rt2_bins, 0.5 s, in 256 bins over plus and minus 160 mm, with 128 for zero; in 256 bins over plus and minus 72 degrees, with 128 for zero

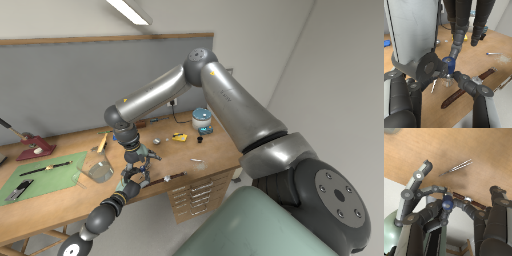R 525 -78 127, 0 1 -100, 17 -99 -1, 17, tips 0 -19 144, 23 86 141, 0 16 146, -23 86 141. L 520 -72 92, 56 -73 -39, -80 -59 -5, 20, tips 0 19 144, 23 -78 145, 0 -18 146, -23 -78 145. Base. Head -39 41. Camera 121 -52 668, 58 -47 -66, -63 -78 0

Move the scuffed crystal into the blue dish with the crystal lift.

0 128 128 128 127 128 217 250 128 128 128 128 125 129 128 128 128 128 125 129 128 128 128 128 128 128 245 128 128 128 128 128 128 128 128 128 128 128 128 128 128 128 128 128
